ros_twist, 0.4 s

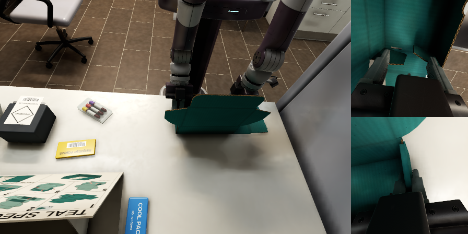R 484 -121 40, 57 2 -82, 6 -100 1, 13. L 460 88 81, 2 -8 -100, -100 -2 -2, 75. Base. Camera 872 -184 607, -56 8 -83, 0 99 10

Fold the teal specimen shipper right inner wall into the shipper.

right_twist: {linear: {x: -0.001, y: 0.001, z: 0.000}, angular: {x: 0.00, y: 0.00, z: 0.00}}
right_gripper: {position: 0.012}
left_twist: {linear: {x: -0.001, y: 0.019, z: 0.002}, angular: {x: 0.00, y: 0.01, z: 0.08}}
left_gripper: {position: 0.075}
cmd_vel: {linear: {x: 0.000, y: 0.000}, angular: {z: 0.000}}
